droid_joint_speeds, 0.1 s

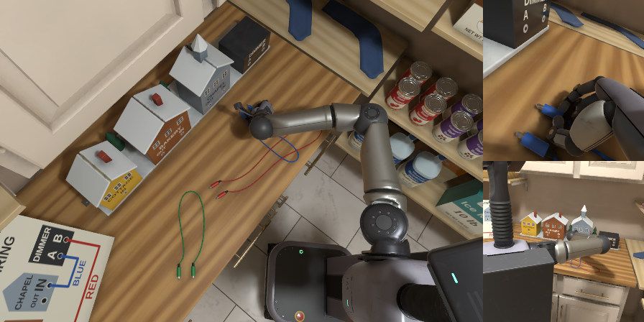R joints 66 92 99 101 45 88 -23, 392 -557 0, 43 -30 -85, -64 -76 -6, 1, tips 15 28 90, 17 47 92, 6 37 55, -8 34 50. Torso joints 770. Base. Camera 434 -30 989, -2 -32 -95, -100 -8 5

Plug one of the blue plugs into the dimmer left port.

[0.08, 0.06, 0.08, 0.04, 0.04, 0.09, -0.13, 1.00, 0.000, 0.000, 0.000, 0.000, 0.000, 0.000, 0.000, 0.000, 0.000, 0.000, 0.000, 0.000, 0.000, 0.000, 0.000, 0.00]
